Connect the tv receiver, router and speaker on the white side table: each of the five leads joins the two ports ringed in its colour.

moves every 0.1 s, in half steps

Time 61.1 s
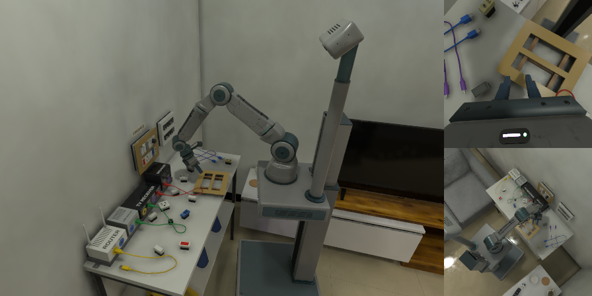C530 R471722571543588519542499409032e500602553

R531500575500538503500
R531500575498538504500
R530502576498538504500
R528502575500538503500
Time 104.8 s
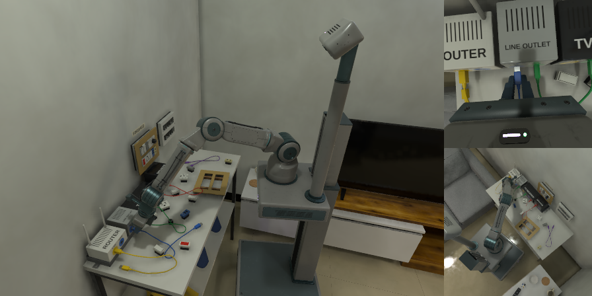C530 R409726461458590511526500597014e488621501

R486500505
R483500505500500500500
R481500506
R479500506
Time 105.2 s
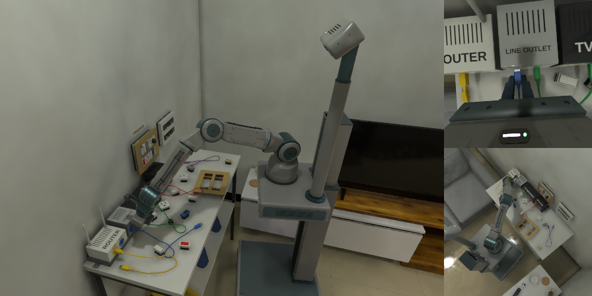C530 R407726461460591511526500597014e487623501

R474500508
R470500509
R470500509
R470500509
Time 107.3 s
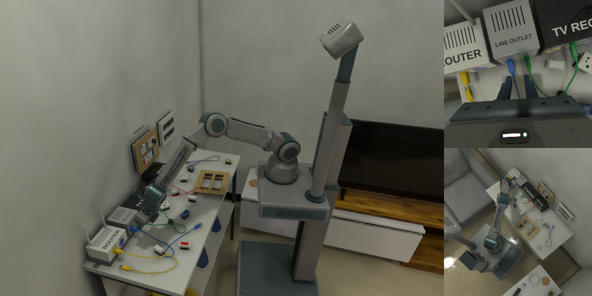C530 R415721462461590519545501589026e491616498

R541500514499538499500
R539500513501538499500
R539502513501538499500
R541502511500538497500
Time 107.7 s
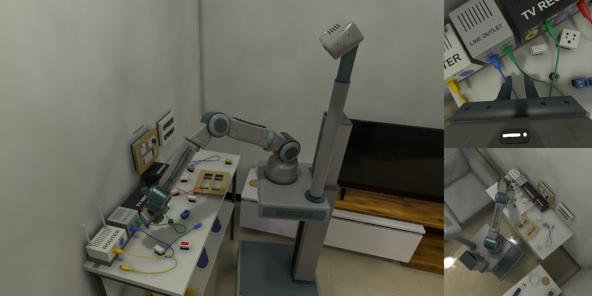C530 R424721465469591529568500573026e493613495

R539502513499540499503
R541502511500540500500
R541500511500538500500
R541500511499538499500
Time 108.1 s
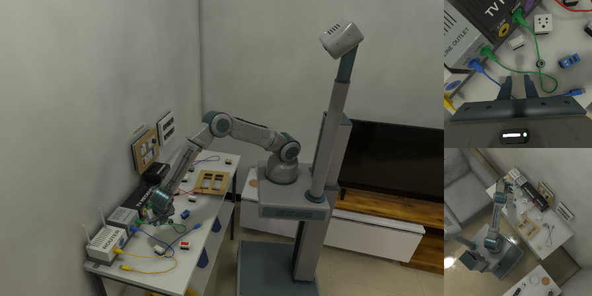C530 R432721467478591536586501551026e495612492

R541500511500538497500e501498499
R539502510501538499500
R539502510500538500500
R542502510499538499500
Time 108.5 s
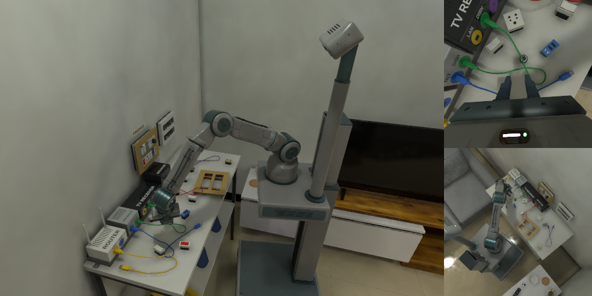C530 R441722470489591540597501524029e496611491

R541500511499538499500
R541500511500538500500
R541500509500538500500
R541500509499538499500e500496508
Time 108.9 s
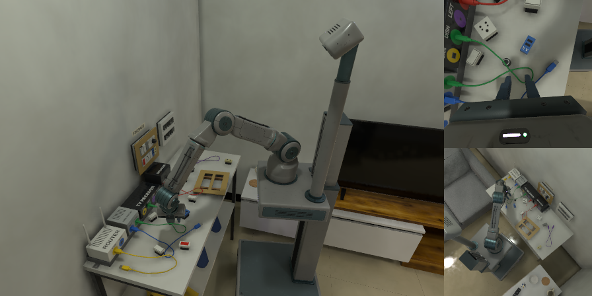C530 R449722472501591541600501496029e497609491

R541502509500538497503
R539502510501538499500
R541500509500538500500
R541500509499538499500
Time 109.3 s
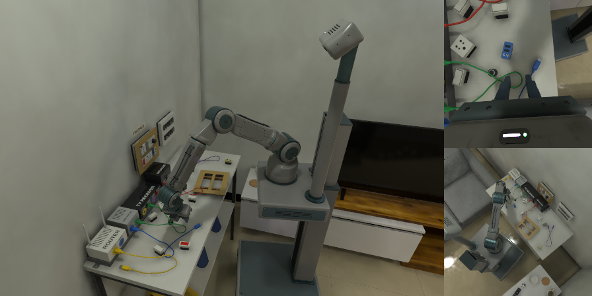C530 R458722474513591539595500469032e498607492

R539502510499538499500e513484493
R539508510500538500500e519486477
R541512506500538500500e521488472
R539522507500538500500e514498476
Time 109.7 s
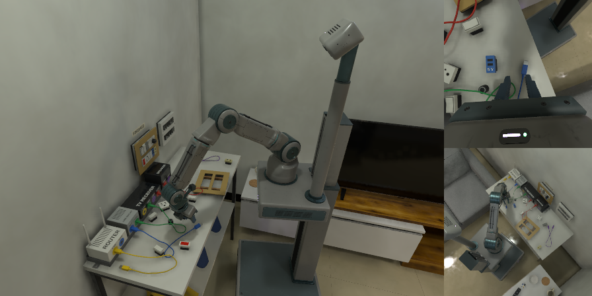C530 R467724475523591533582500443032e501604489

R538530508500536500500e506504478
R530532505500528500500e502508482
R520524504500520500500e501510486
R511516503500512500500e502508490
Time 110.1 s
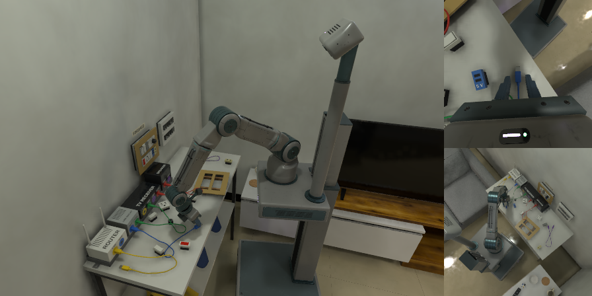C530 R472730477529591528570500428032e502606485

R507508502e503504489
R503502500500502500500e505502487
Re506500489
hold
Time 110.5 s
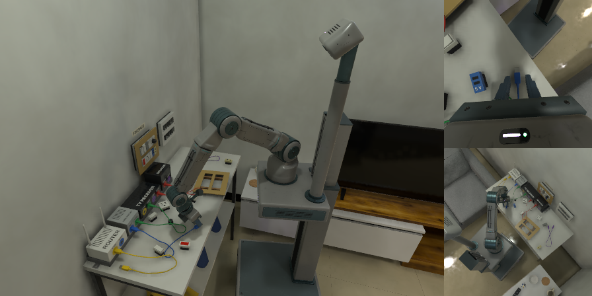C530 R473731477529592528568500427032e503606483

hold
R501514501500502500497e499512487
R500528503500504500494e498522477
R500532503500504500500e497524479
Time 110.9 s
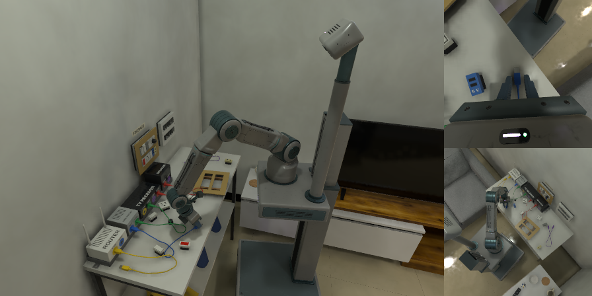C530 R473734477530591527567500426026e503608480

R497524503500504500500e496520484
R500514503e497512491
Re499504499
hold
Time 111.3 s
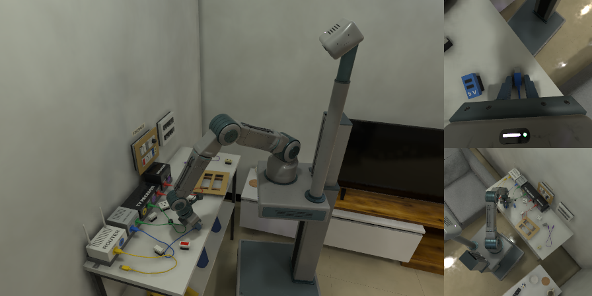C530 R473737477530591527566500425026e503611478

R500500500500500500495
R500500500e503502494
R500500500500500500479e505502490
Re504500493
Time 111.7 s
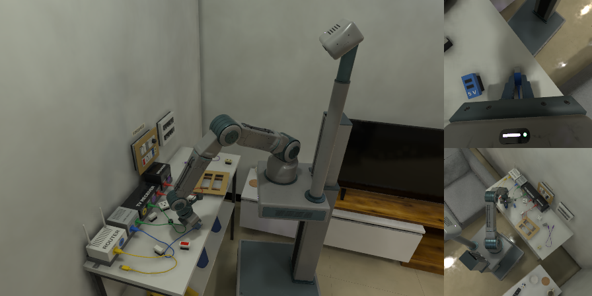C530 R473737477531591527566500425014e503611477

hold
hold
R500498500
R500488500
R501476501e514484495
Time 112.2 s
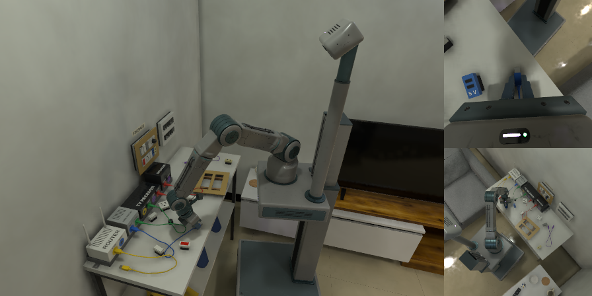C530 R472736477530591527566500425014e504611477

R501460501e524476488
R500452500e529472487
R500468500e519482491
R500488500e506494497
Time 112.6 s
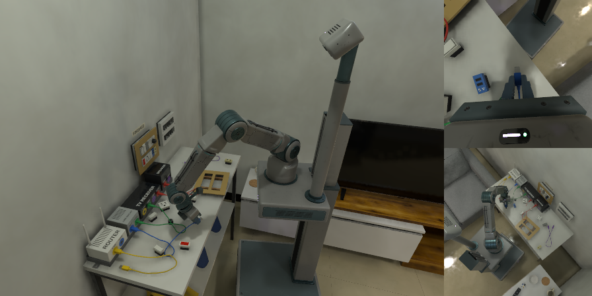C530 R473728477530592527566500425014e508606475

hold
hold
R483484514500490500500
R464468526500478500500
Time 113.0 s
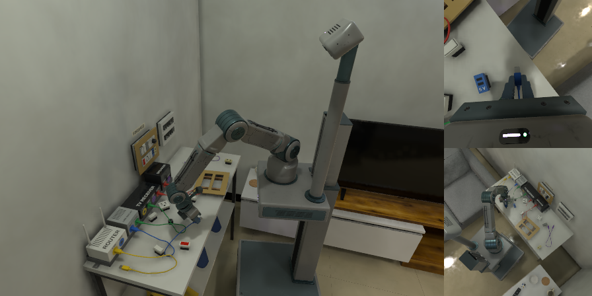C530 R471727478530591528568500427014e508605476

R452456534500468500500
R448452538500464500500
R446448539500462500500
R445448540500462500500
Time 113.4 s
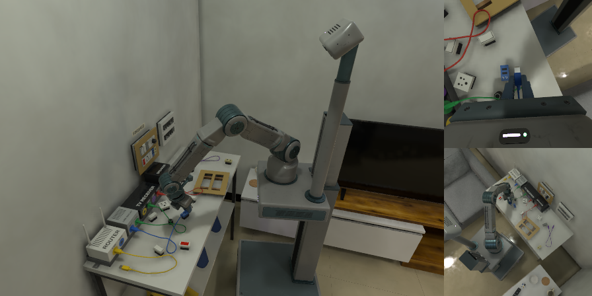C530 R461717486522591534584500446014e509601480

R443448539499462501500
R443450539499464501500
R443448539500464500500
R443448539501462501500
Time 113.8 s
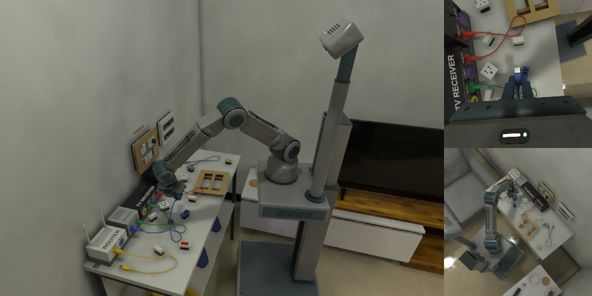C530 R448706494512592538596499471014e509597486

R445448538501462501500
R445448538500462500500
R445450538500462500500
R445452535499464501500
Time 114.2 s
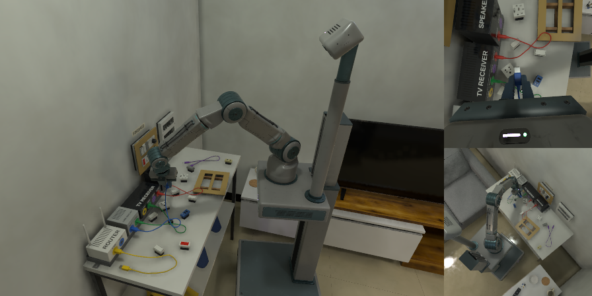C530 R436695502501592540600499499014e509593492

R448460524499464501500
R452470510501462501500
R457486489501462501500
R463502466500462500500
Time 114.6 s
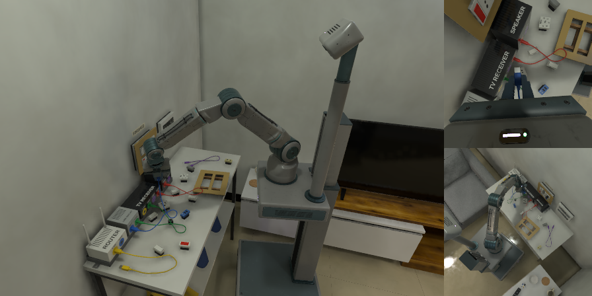C530 R426688504490591539596500526014e508592496

R469518449500464500500
R474528434499464501500
R476534427499462501500
R476534424499462501500
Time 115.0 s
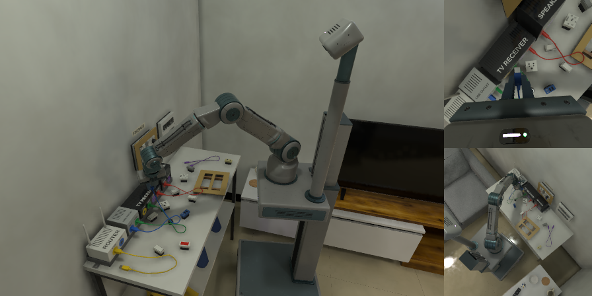C530 R420694491479592534586500552014e506596492

R477534426500462500500
R479536421500462500500
R482540416499464501500
R486544412499464501500
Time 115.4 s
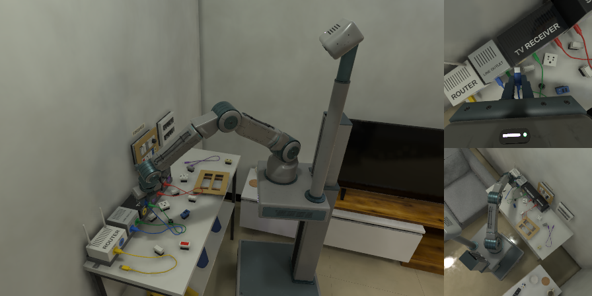C530 R415702474471592527568500573014e503603487

R491546408499464501500
R497550402499464501500e488542473
R499552402500466500500
R501554407500468500500
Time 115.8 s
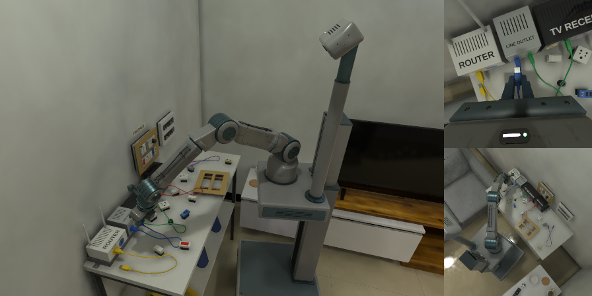C530 R414712454465592519547500588014e500613480

R495560418499468501500
R485564437499468501500
R473550468499478501500
R466530496500488500500
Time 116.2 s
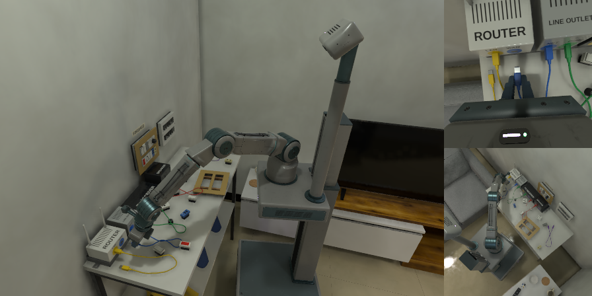C530 R411725440461592511527500596014e497625476

R474512508
R487504507
hold
R499498501
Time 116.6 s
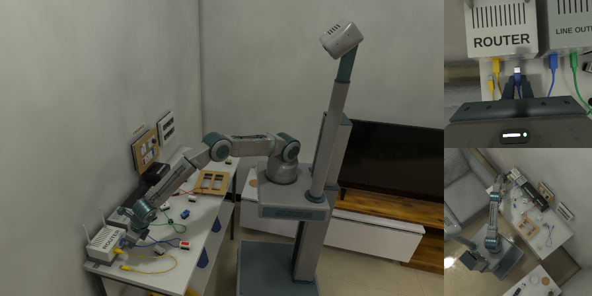C530 R408726441461592510525500597014e495629477

hold
hold
hold
R489498502
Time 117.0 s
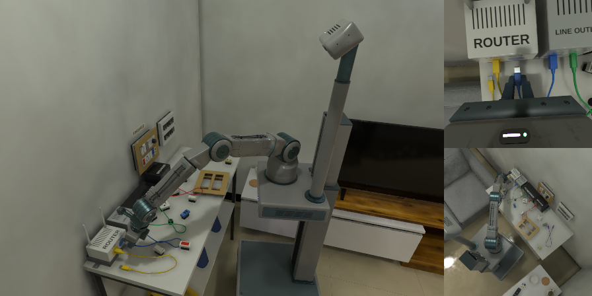C530 R407726441461592510525500597014e495629477

R477496508
R477498508
R484500506
R489500502499500501500
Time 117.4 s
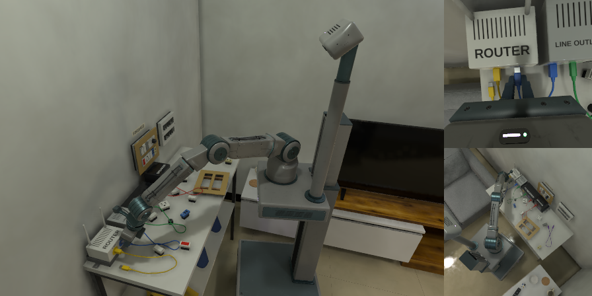C530 R403726442461592510526500597014e493633479

R487498504
R483498505
R481498506
R479498506
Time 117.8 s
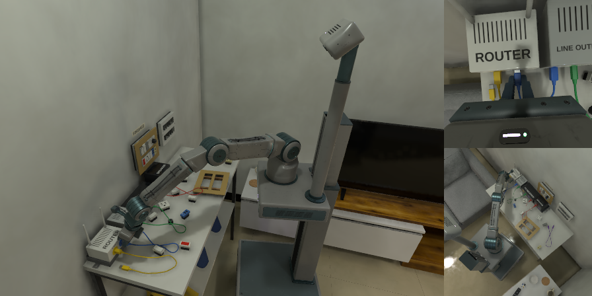C530 R402726443462592510526500597014e492635479

R477498508
R473498509
R468498510
R468498510
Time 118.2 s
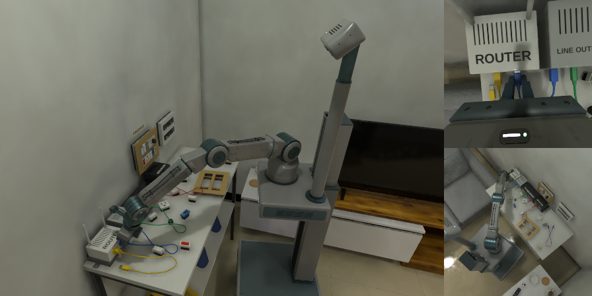C530 R401726443463593510526500597014e491638480

hold
R484498506
R493498504
R497498503
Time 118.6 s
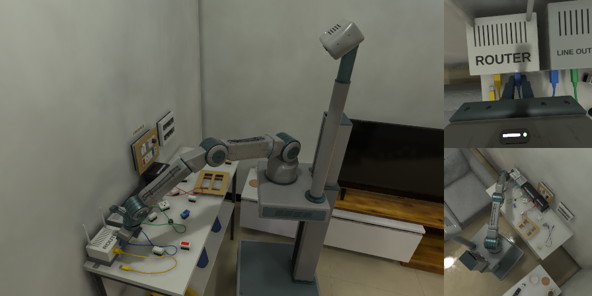C530 R400726443462592510525500597014e491637480

R501498501
hold
R500496503
R501496501
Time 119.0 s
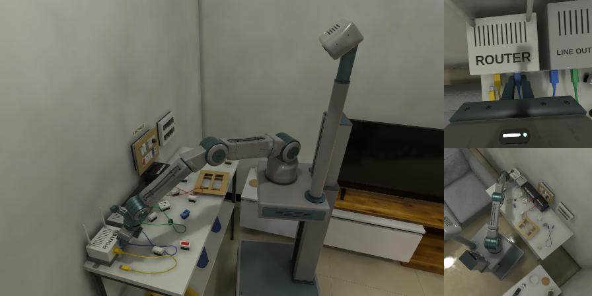C530 R400726443461592509525501597014e492635480

hold
R501498501500500500512
R500498500
R504496499
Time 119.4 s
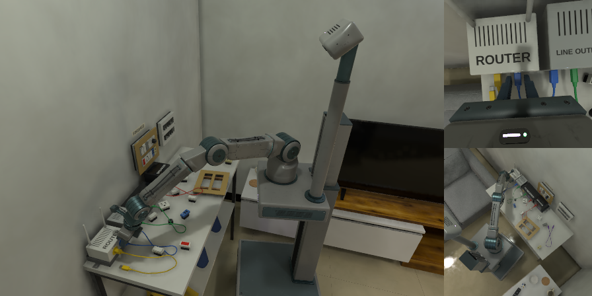C530 R401726443461592509525501597026e492635480

R524480491
R546464485501500501500
R563468471504500510500
R562488458505500517504
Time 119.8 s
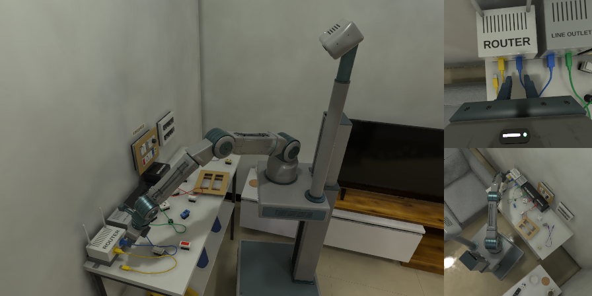C530 R411720438457590511525501597027e497625476

R531504452508498526500
R493510454510498534500
R473526451510498534500
R468538445507498531500
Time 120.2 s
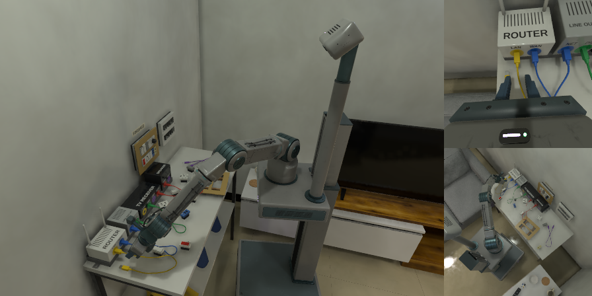C530 R410724427437577515523500597030e508628460

R472544455505498520500
R481540471503498509503
R489528485
R496516493
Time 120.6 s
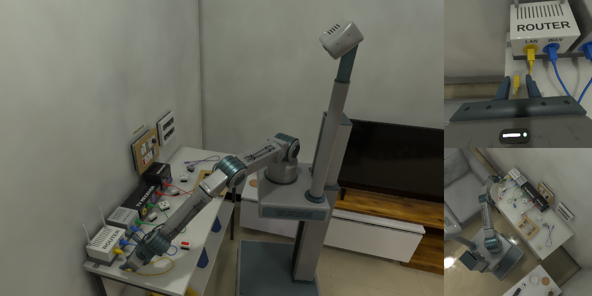C530 R406731422432572516522500597033e508643455

R499510496
hold
R497502500
hold
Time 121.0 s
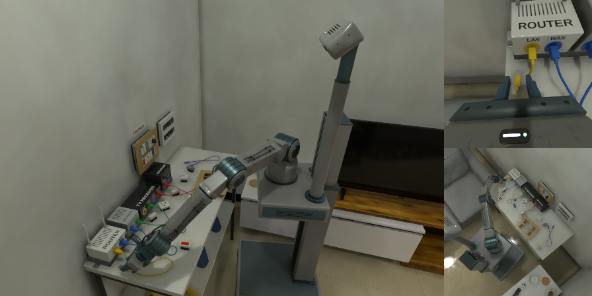C530 R406731421432572516522500597033e508644455

hold
hold
R497504500499512499500
R494508500499522499493
R494520500500518500500
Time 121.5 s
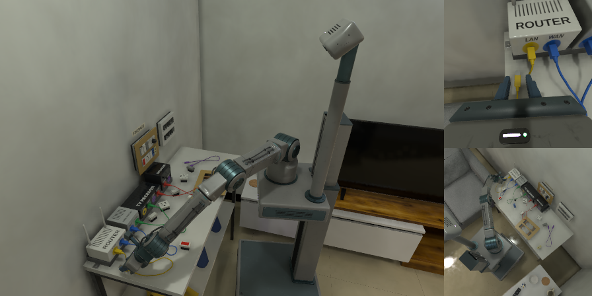C530 R405732421434572521530500595026e507649456

R496528498500510500500
R499522499
hold
hold
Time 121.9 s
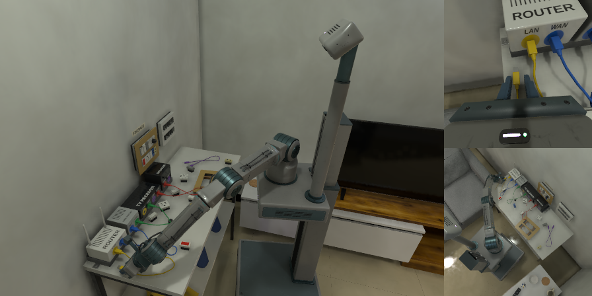C530 R405736421435572524534500594026e506657457

R500498500500500500495
R499500499
hold
hold
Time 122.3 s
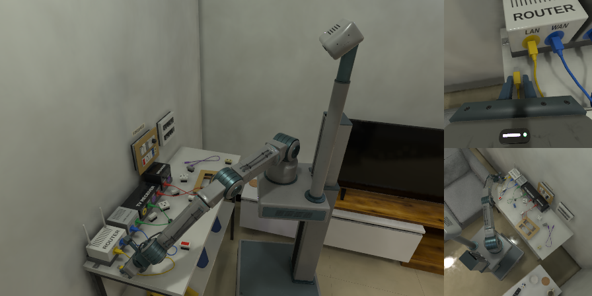C530 R405736421435572524534500594021e506657457

hold
R500500503500500500479
hold
R500500500
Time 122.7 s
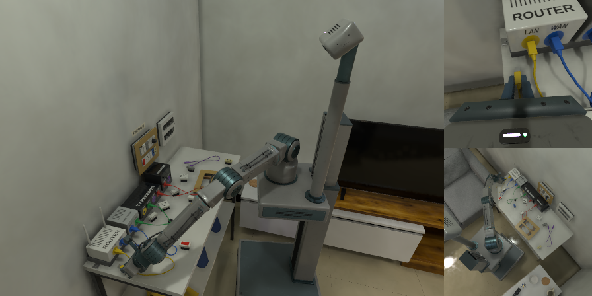C530 R405736421435572524534500594014e506657457

hold
R500494500
R500482500
R500466500
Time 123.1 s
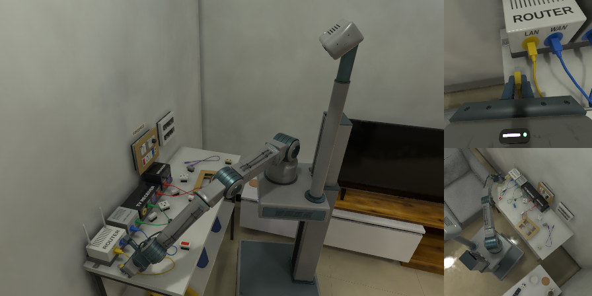C530 R405734421435572524534500594014e506656457

R500452500
R501458501
hold
R500496500
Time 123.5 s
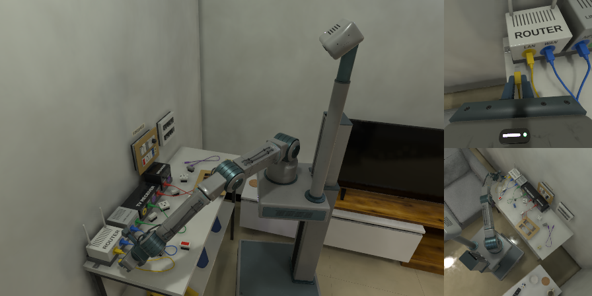C530 R405727421435572524534500594014e507649456

hold
hold
R508476517e505450506
R517450536500498500500
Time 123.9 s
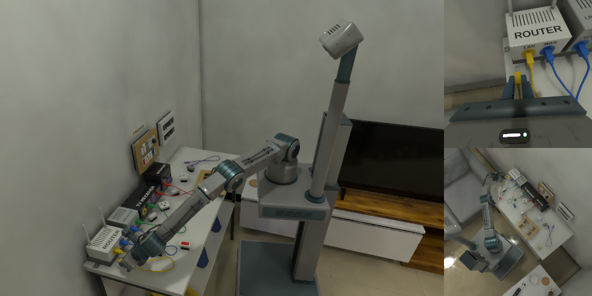C530 R405726422435572524534500594014e507645457

R524426549
R528422556
R526418558500498500500
R528418559
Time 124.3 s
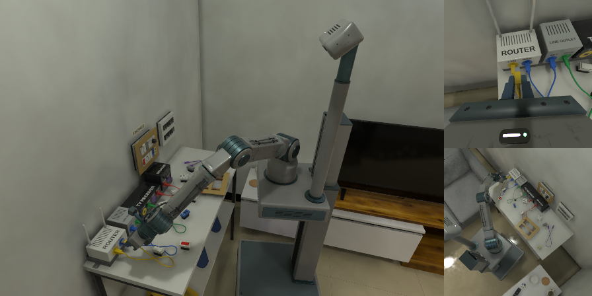C530 R410710433435572522533501595014e513621459

R526416560
R528418559501500499500
R527420562500498497500
R527430568
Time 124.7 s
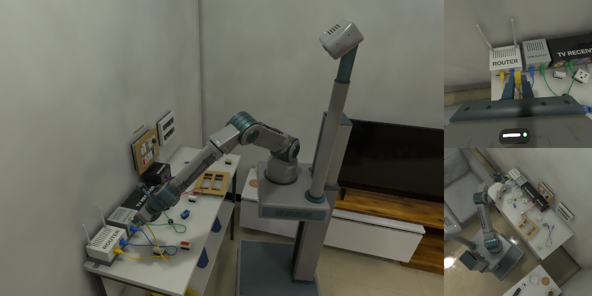C530 R416692446435573521531501595014e520601467

R528462577500498500500
R528500583500498500500
R523540577501498499500
R517566569501498499500
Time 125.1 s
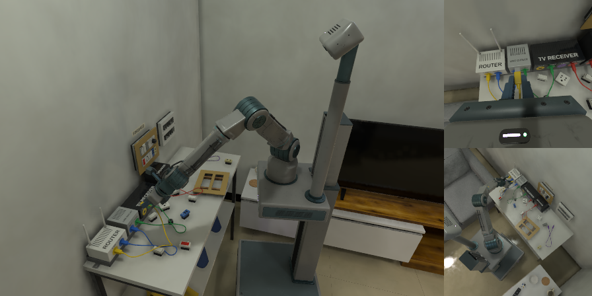C530 R422690463435573520530501595014e526592471

R516582561500496500500
R515586560
R516586561500498500500
R512586560501498499500
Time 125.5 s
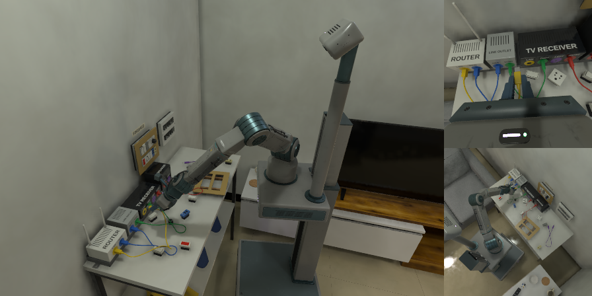C530 R425708476435573518528501596014e527604459

R502582552500498500500
R490578542500498500500e486606450
R478556529500498500500e477574478
R471532516e470538503
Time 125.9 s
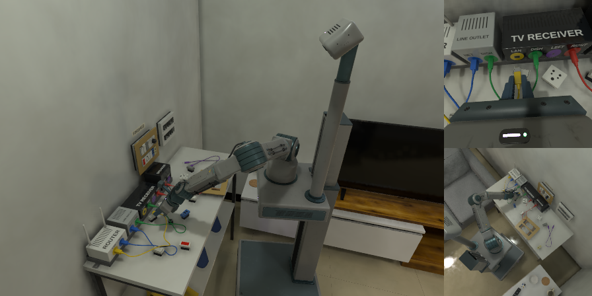C530 R423724485435574518526500597014e524624449

R477512508e477514510
R487504504
hold
hold
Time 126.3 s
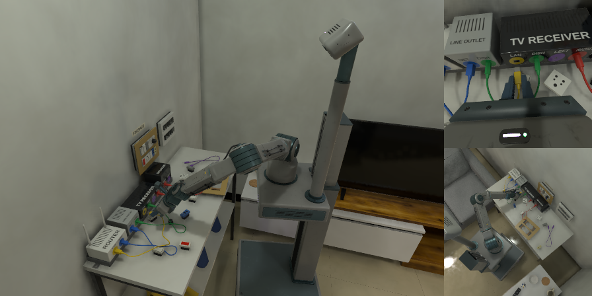C530 R420725486435574518526500597014e521626450

hold
R490496501
R481494504
R481494506
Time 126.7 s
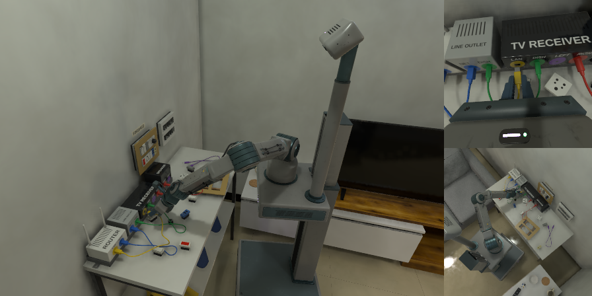C530 R418725487435574518526500596014e519625452

R486498505
R486498502
R486498502
R484498504
